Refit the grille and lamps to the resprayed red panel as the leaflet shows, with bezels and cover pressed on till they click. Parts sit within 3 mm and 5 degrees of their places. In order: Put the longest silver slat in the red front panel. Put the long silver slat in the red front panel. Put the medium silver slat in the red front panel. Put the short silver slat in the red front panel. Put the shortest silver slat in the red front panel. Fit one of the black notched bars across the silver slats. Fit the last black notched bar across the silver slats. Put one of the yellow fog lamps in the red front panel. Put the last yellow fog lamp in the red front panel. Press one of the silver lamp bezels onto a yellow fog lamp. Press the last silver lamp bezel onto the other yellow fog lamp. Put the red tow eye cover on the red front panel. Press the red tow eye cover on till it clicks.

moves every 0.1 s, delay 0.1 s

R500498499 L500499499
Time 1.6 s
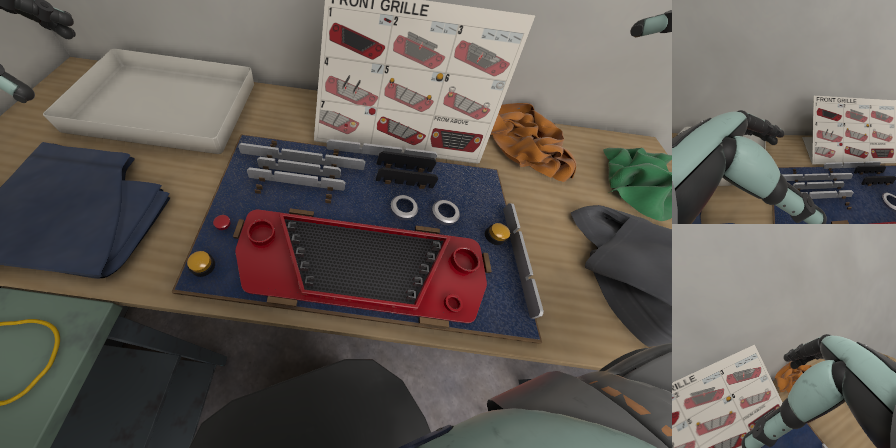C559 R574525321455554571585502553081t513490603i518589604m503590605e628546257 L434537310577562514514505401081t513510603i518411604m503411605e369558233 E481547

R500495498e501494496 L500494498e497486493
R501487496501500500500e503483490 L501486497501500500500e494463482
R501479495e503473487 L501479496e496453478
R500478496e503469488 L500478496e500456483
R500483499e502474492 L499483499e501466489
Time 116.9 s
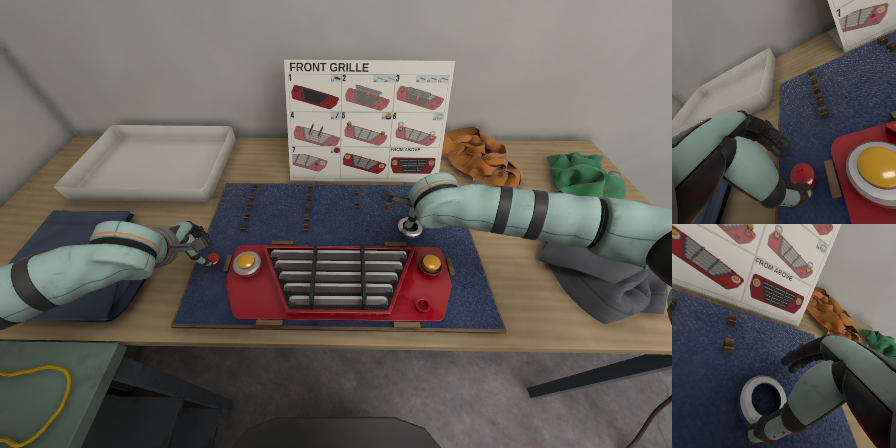C551 R540624350484598511557500582073t513496604i518582606m503582605e597564288 L428621326524597509538499407044t513489604i517433605m503432605e368572252 E500541

R501512499t500506500i500497500m501495500
R501508499
R500504499t500505500i500497500m500495500
Rt500505500i500497500m500495500
Rt500505500m500495500
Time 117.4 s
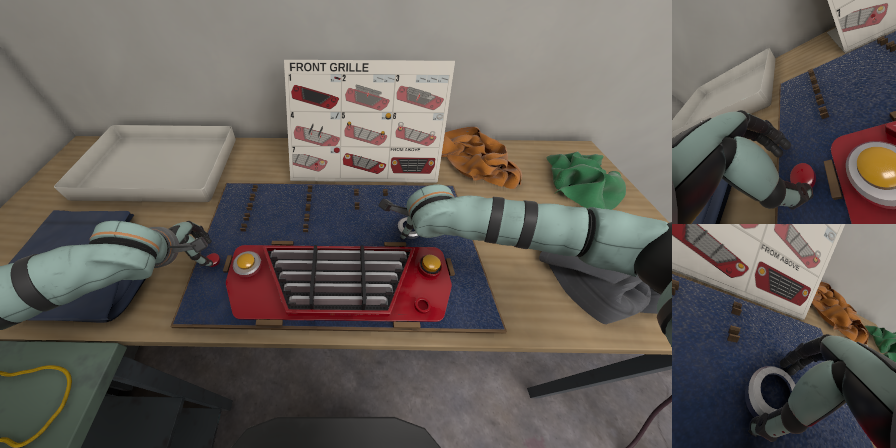C551 R540630350484598511557500582062t513503604i518578606m504577605e596568288 L428621326524597509538499407044t513489604i517433605m503432605e368572252 E500541

Rt500505500i500497500m500495500
Rt500505500m500495500
Rt499500500i500497500m499500500
hold
Ri500497500
Rt500502500i500502500
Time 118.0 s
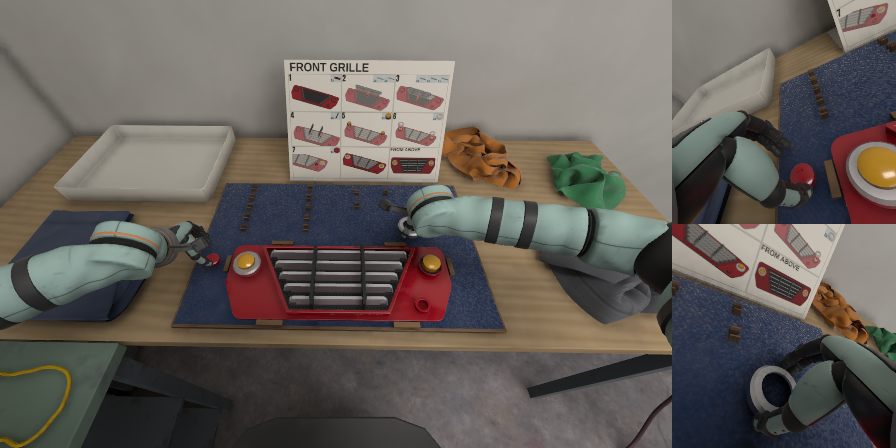C551 R540630350484598511557500582056t513506604i518574606m503574605e596568288 L428621326524597509538499407044t513489604i517433605m503432605e368572252 E500541

Rt501517499i500492500m500494500
Rt502532494i499482498m500489498
R501498499t503540488i499473495m501484497
R501492499t503538489e500494502
R500485499t504540488i499472495m501483497e501489502
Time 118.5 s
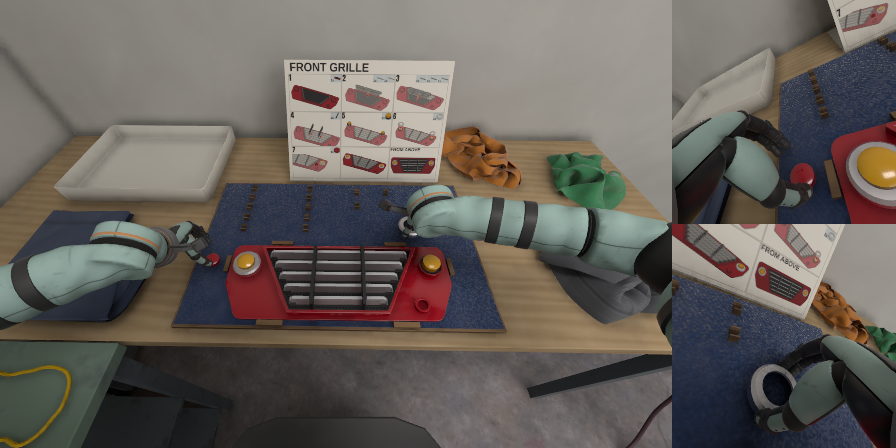C551 R540630350484598511557500582051t513509604i518573606m503573605e596568288 L428621326524597509538499407044t513489604i517433605m503432605e368572252 E500541

R501477497500499500500t504540487
R502472493500498500500
R503475483500494500500
R506481473500489500500
R509489464499485500500
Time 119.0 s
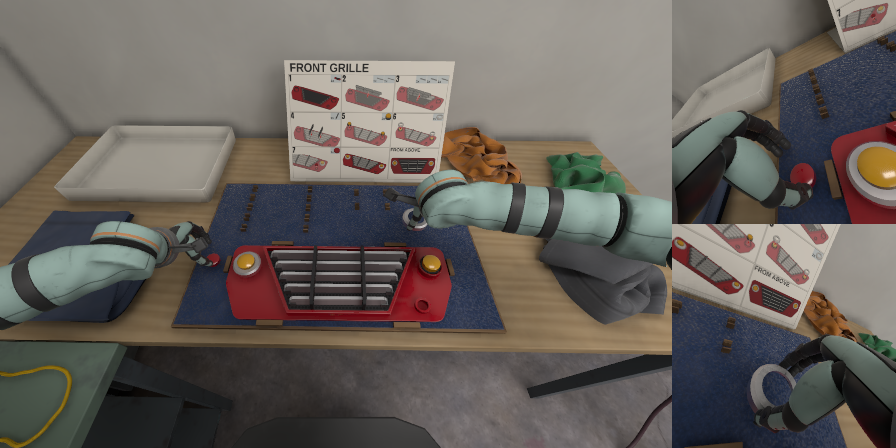C551 R540620348483598511554500584050t513509605i517573605m503572605e601561286 L428622326524597509538499407044t513489604i517433605m503432605e368572252 E500541

R509496458499483500500
R509500459500483500500
R508503465499485500500
R505506475499489500500
R503508486499494500500
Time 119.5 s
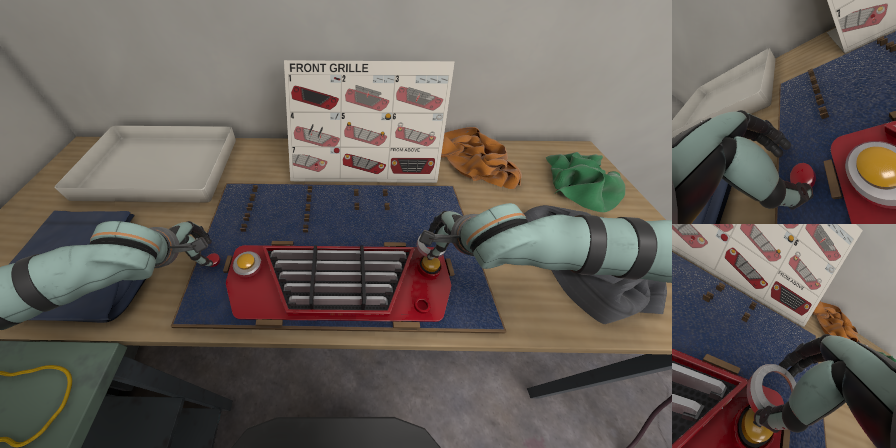C551 R545617326481598506526500597050t513509605i517573605m503572605e614556273 L428622326524597509538499407044t513489604i517433605m503432605e368572253 E500541

R501505493
R500501497500499501500
R500499499
R500498499500500500500
hold
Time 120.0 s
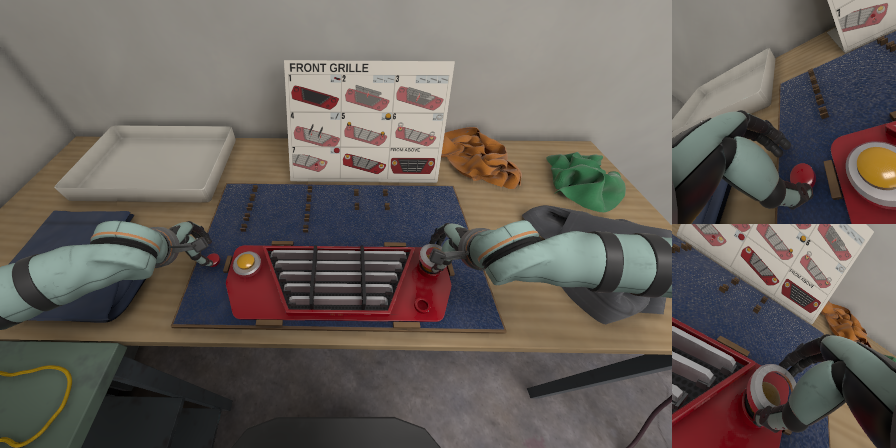C551 R545620322480598504520500598050t513509605i517573605m503572605e617557270 L428622326524597509538499407044t513489604i517433605m503432605e368572253 E500541

hold
R500503498500500499500
R500507497
R500508497
R500508498e498503503
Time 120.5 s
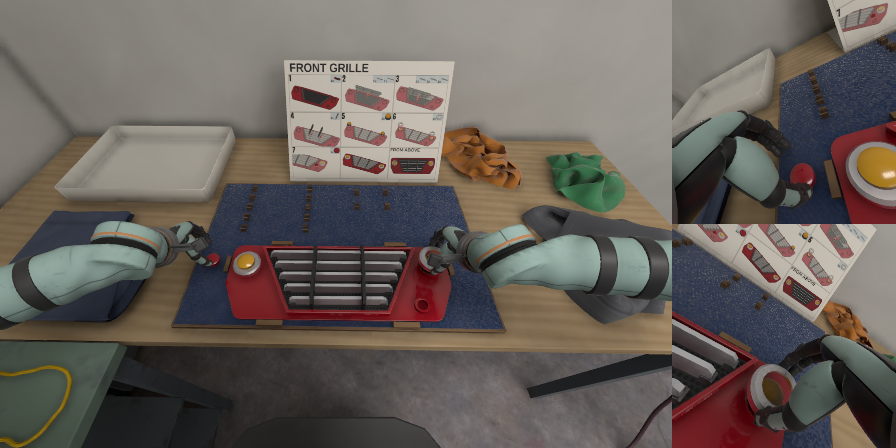C551 R545622322481598504520500598050t513509605i517573605m503572605e616558270 L428622326524597509538499407044t513489604i517433605m503432605e368572253 E500541

R501508499
R501507500
R500507499
R500508499
R500508499t502540487i500472495
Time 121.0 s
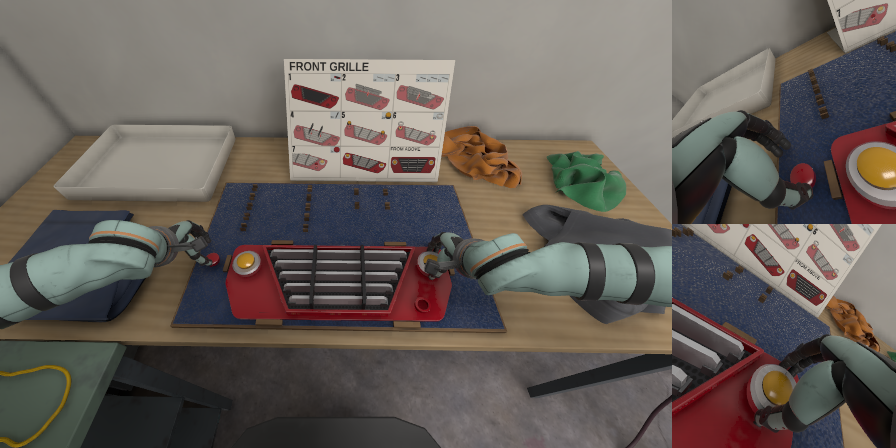C551 R545626321481598504520500598050t513509605i517573605m503572605e616560271 L428621326524597509538499407044t513489604i517433605m503432605e368572252 E500541

R500508499
R500510499
R500512499t503541486i499473495
L501499501
R501510499498500500500
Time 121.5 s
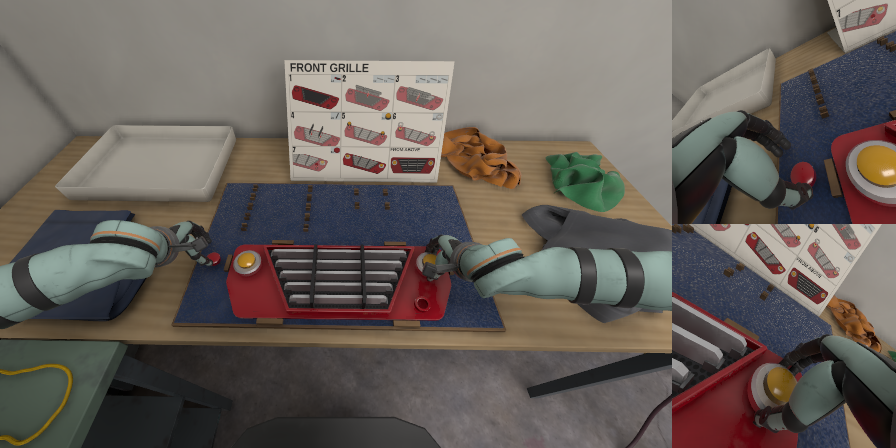C551 R546628323481598505520499598050t513509605i518572605m504572605e616563272 L428621326524597509538499407044t513489604i517433605m503432605e369572254 E500541

R501507499
R500503499
R500500499
R500498499
R500498498
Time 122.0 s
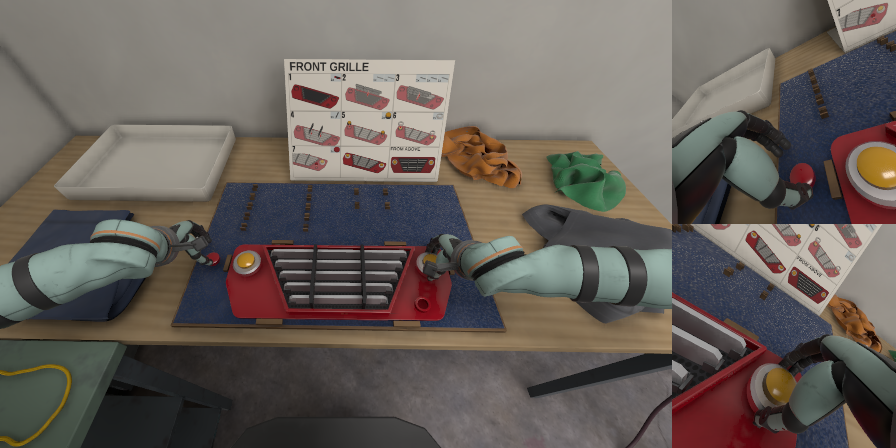C551 R545628322481598504521500598050t513509605i519572605m504571605e615562271 L428621326524597509538499407044t513489604i517433605m503432605e368572253 E500541

hold
hold
Rt501522496i499486499m500492499 L500502499
Rt501500500i500499500m500499500 L500507499
Rt500499500i500501500m500501500 L501511498
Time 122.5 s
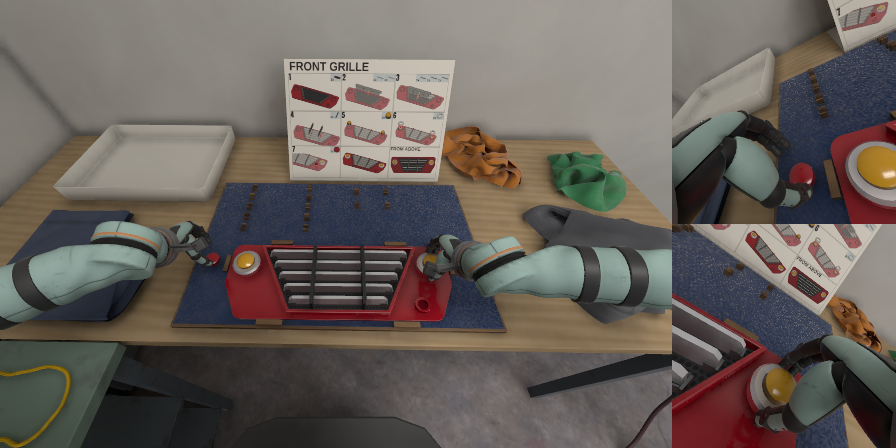C551 R545628321481598504521500598051t513508605i518573605m503572605e615562271 L428622326524597509538499407044t513489604i517433605m503432605e368572252 E500541

Rt500499500i500501500m500501500 L501514498t500497500i500503500m500503500
Rt500499500i500502500m500502500 L500512499501500500500t500495500i500505500m500505500e502506500
R500498499t500498500i500502500m500502500 L500508499t500495500
R500493499t500491499i500508500m500509500 L500503499t500495500i500505500m500505500
R500486499t500490499i499510500m500511500 Li500505500m500505500
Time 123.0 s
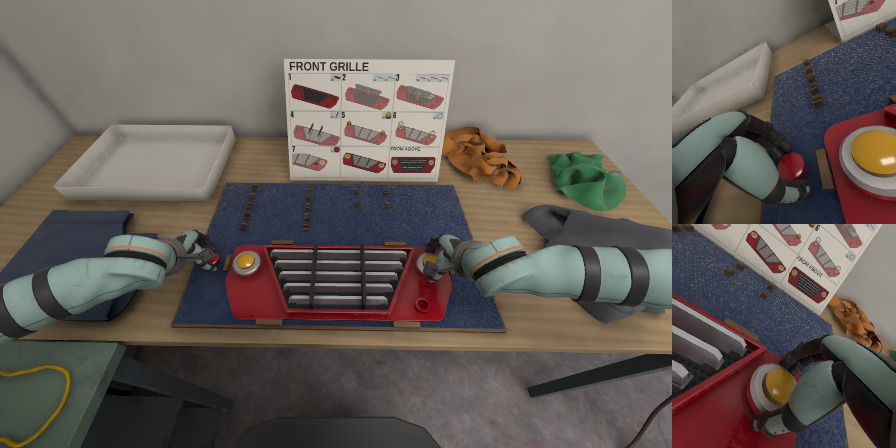C551 R545627321481598503520501598058t513505604i519576605m503575605e615561271 L428629326524597510538500407035t513485604i517437605m503437605e369575252 E500541

R500475499t500493500i499507500m500507500 L500499499t500497500i500505500m500505500
R501465500t500498500i499500500m500501500 Lt500497500i500505500m500505500
R503460501501500500500i500496500m500497500 Lt499497500i500505500m500505500
R508461502502501500500t500505500i500498500 Lt499501500i500503500m500505500
R521469508506503501500t500510500i500494499m500492500 Lt500498500i500501500m501500500
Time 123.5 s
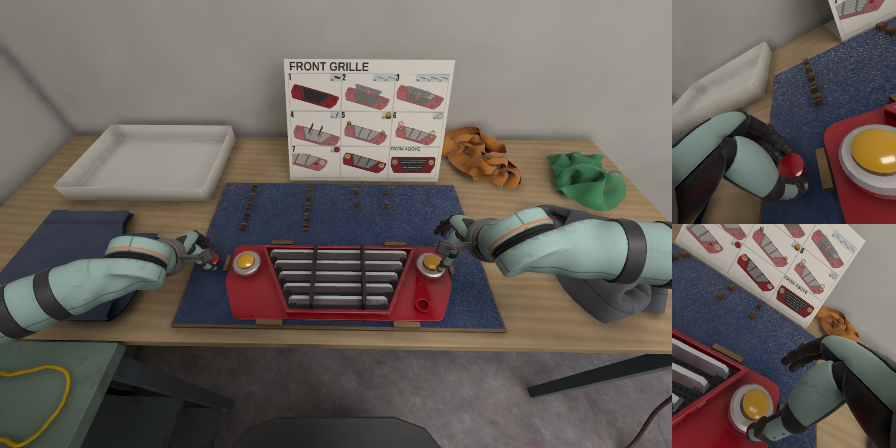C551 R546611322481598505521499598072t513498604i518582606m503582605e617553269 L428629326524597510538500407026t513482604i517443605m503444605e369576252 E500541

R533480514510504502500t500514500i500490500m500488500e514482474 Lt501492499i500504499m500501499
R538491515511504502500t500514500i500489500m500488500 Lt501485497i500506498m500502499
R537497514511504501500t500512500i500487500m500488500 L500498499i500507498
R527499510508504501500t500504500i500488500m500489500 L500493499t501486496i500509497m500506498
R516499506505503501500t500503500i500495500m500495500 L500485500t501487497
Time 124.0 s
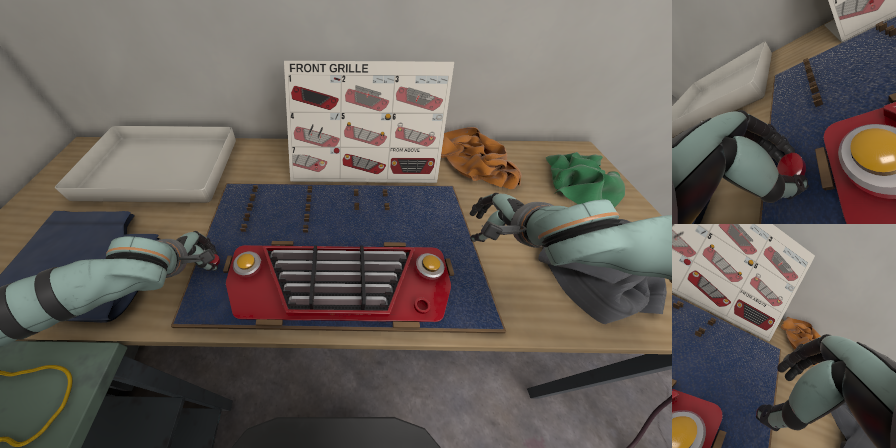C551 R564604330480595523528483595039t513515604i518567605m503566605e624545257 L428629326524597510538500407024t513480604i518444605m503443605e369576252 E500541

R507499503t500503500i500496500m500496500 L500477500
R502499500m500499500 L501472499t501489498i499507499m501505499
Rt499500500m500498500 L508472497500502500500t501491498i499506499m501504499
Rt500501500i500498500 L517475495500504500500
Rt500506499i500495499m500497499 L530482492500506500500
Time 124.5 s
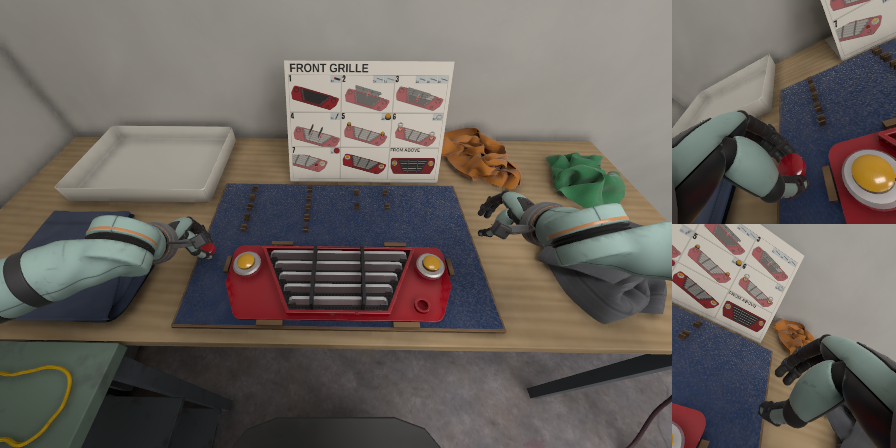C551 R567604332479594526530481594031t513517604i518561605m503561605e625544255 L430616325524597510536500407024t513480604i518444605m504444605e368570254 E500541

Rt500502500i500498500m500499500 L541490490499509500500t500490498
Rt500499500i500501500m500501500 L547495489499510500500
L551498488500511500500t500489498i500507498
L552498487500511500500t501487497i500508498m500505498
L551498487500511499500t501486497i500509498
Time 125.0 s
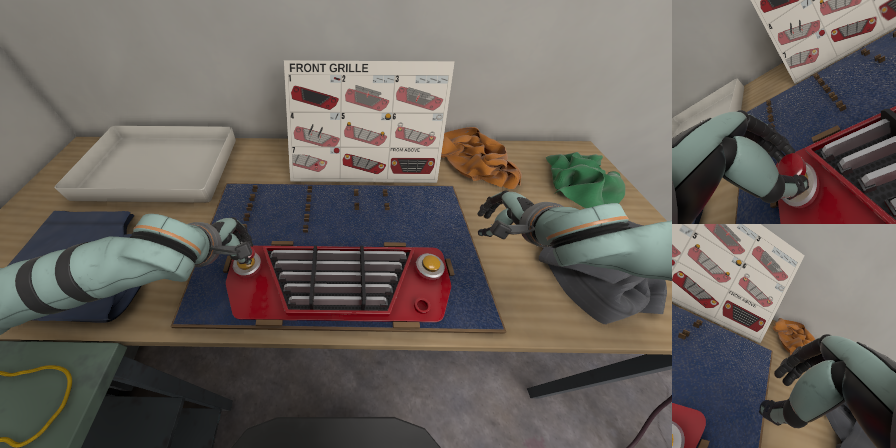C551 R567604332480594526530481594029t513518604i518560605m503561605e625544254 L455613320524597505519500402024t513481604i518444605m504444605e377577266 E500541

L551498487500511499500
L551499487500511500500
L551499488500511500500i499508497
L550498488500511499500
L550498487500511499500e540506521
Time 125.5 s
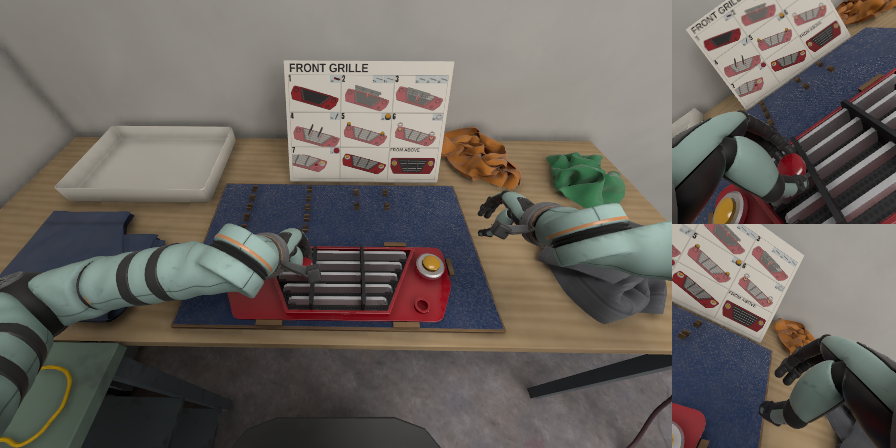C551 R567604332480594526530481594030t513518604i518560605m503561605e625544254 L483613313525597499498500400023t513480604i518445605m504444605e397586281 E500541

L551498487500511499500
L550498487500511499500
L550498487500511499500
L550498488500510499500
L550498488500510499500
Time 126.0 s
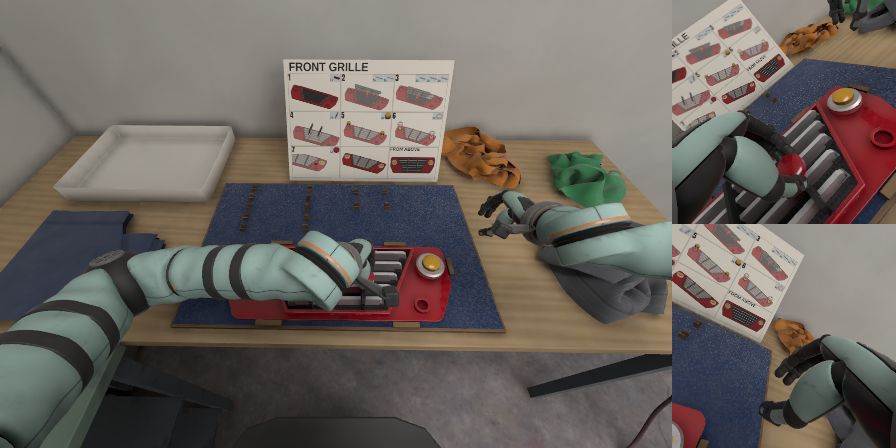C551 R566604331479594526530481594030t513518604i518560605m503561605e625544254 L512613306524597494477499403023t513480604i518445605m504444605e421588290 E500541

L548501488501511499500
L544506489501510499500
L533512491500507499500
L521517494500505499500
L511517497
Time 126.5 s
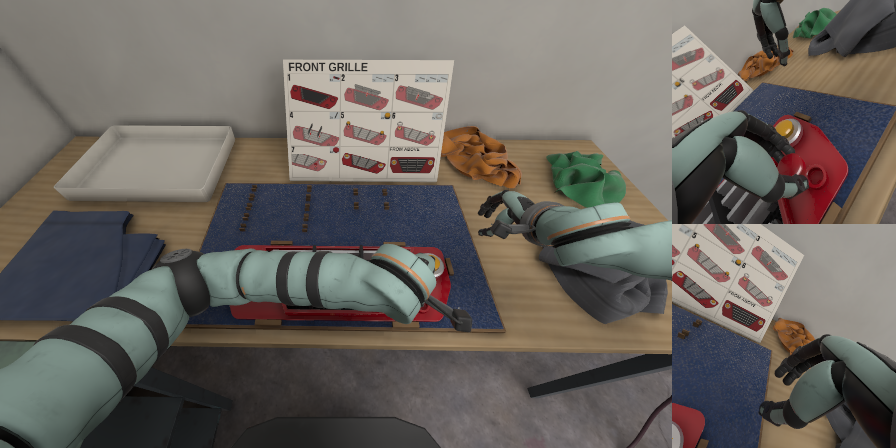C551 R566604331479594526530481594030t513518604i518560605m503561605e624544254 L535617301523597490461499408023t513480604i518445605m504444605e442589291 E500541

L503513499
L499507500t501488497i500507498
Lt501490498i500505499m500504499
L499499499
hold
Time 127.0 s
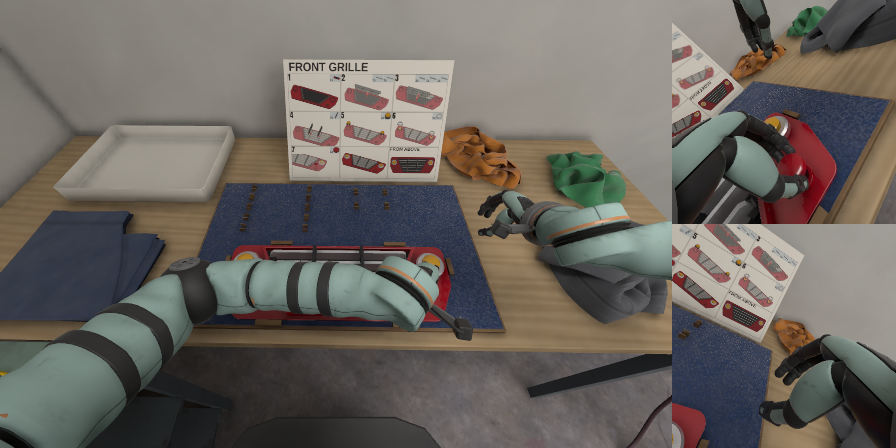C551 R566604331479594526530481594030t513518604i518560605m503561605e624544254 L537622301523597490460500408024t513480604i518445605m503444605e444592289 E500541

hold
hold
R498498499
L498498499
R498498499
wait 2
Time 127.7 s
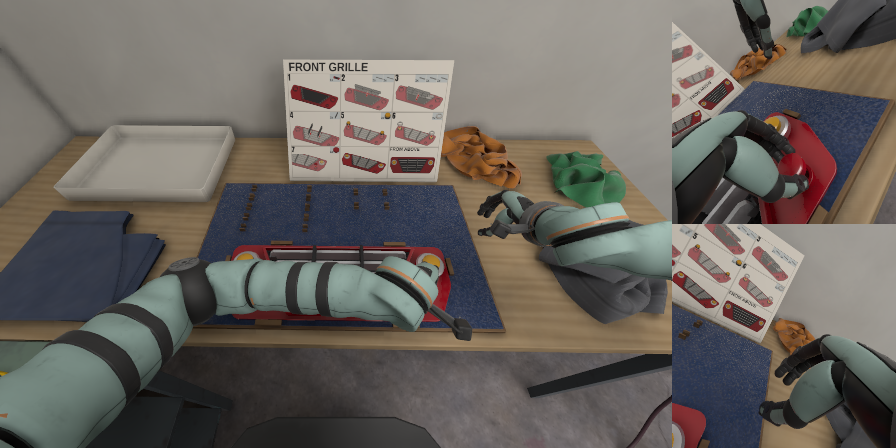C551 R566604331479594526530481594030t513518604i518560605m503561605e624544255 L537622301523597490460500408024t514480604i518444605m503444605e443592289 E500541

R499498499
L499501499
L500504499e500498501
L500506500
L499506500
L499506499
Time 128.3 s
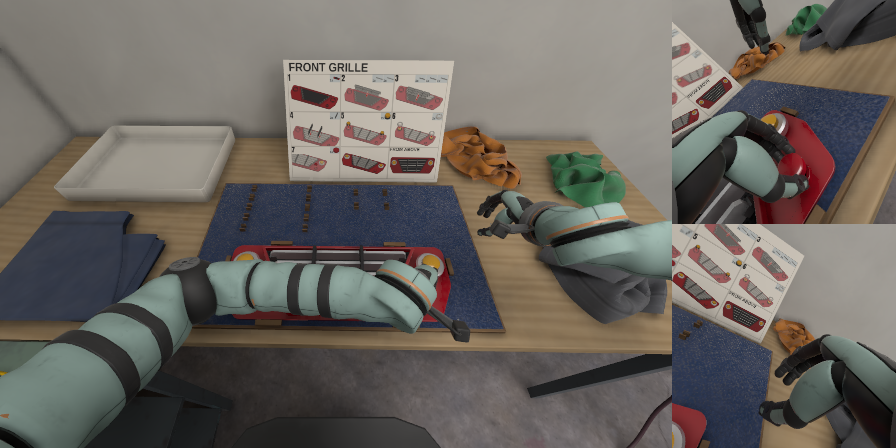C551 R566604332479594526530481594030t513518604i518560605m503561605e624544255 L537625301523597490460500408024t514480604i518444605m503444605e443592289 E500541

L499505499
L499503499501500500500
hold
hold
Lt501492499i499505499m500503499
Lt500497500i500502500m500501500
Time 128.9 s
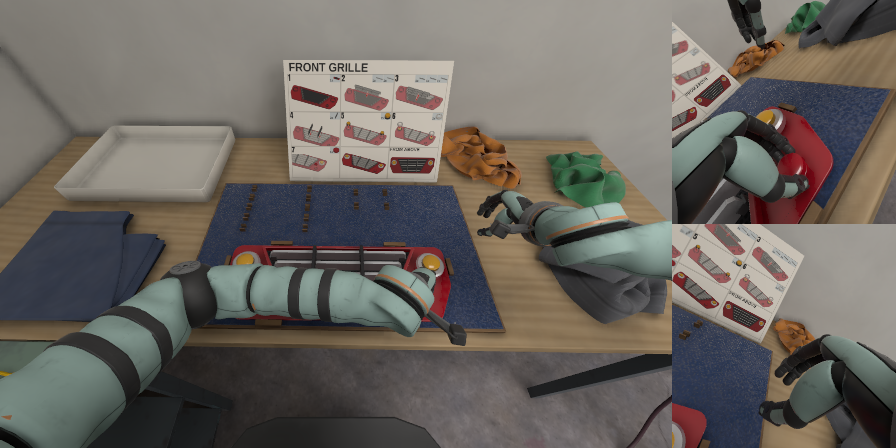C551 R566604332479594526530481594030t513518604i518560605m503561605e624544255 L537627301523597491460501408024t514480604i518444605m503444605e443593289 E500541

Lt500501500i500499500m500499500
Lt500501500i500499500
Lt500502500i500498500m500498500
Lt500502500i500497500m500497500
L500499499t500504500i500494500m500494500
Lt499503500
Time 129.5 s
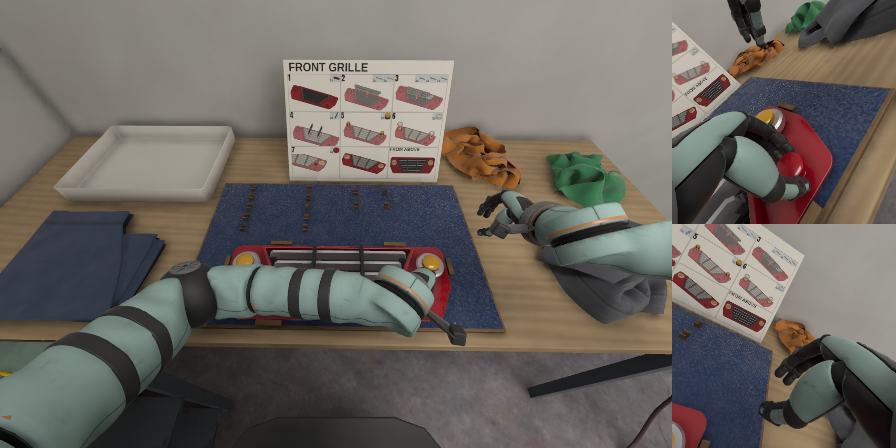C551 R566604332479594526530481594030t513518604i518560605m503561605e624544255 L537627301523597491460501408030t514483605i518441606m503441606e443593289 E500541

Lt499501500
Lm500499500
L499497499
L499493499
L499488499500500501500t500496500i500504500m500503500
L499487498501500502500t500490500i500510500m500509500
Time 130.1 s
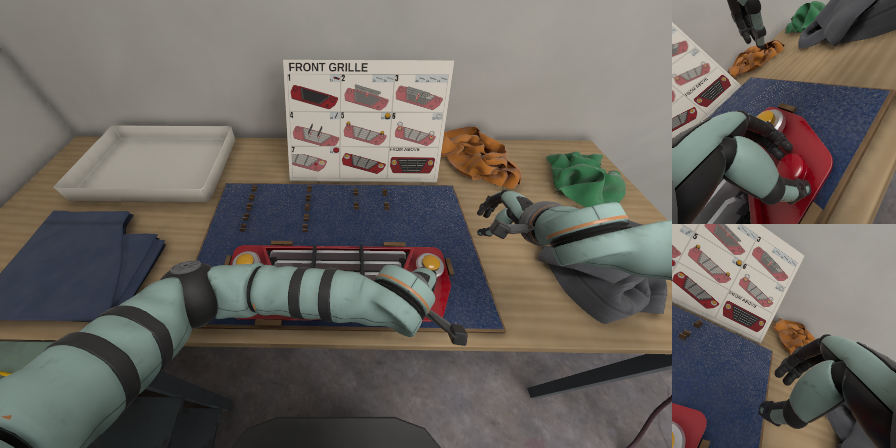C551 R566604332479594526530481594030t513518604i518560605m503561605e624544255 L537627301523597491460501408036t513485605i518437606m503437606e443593289 E500541

L499490498502500504500t500487500i500513500m500513500
L500495498502500505500t500492500i500508500m500507500
L500498498502500505500t501489497i499508497m500504498
L499499499502500505500t500498500i500503500m500503500
L500500499502500505500t500495498i500505499m500503499
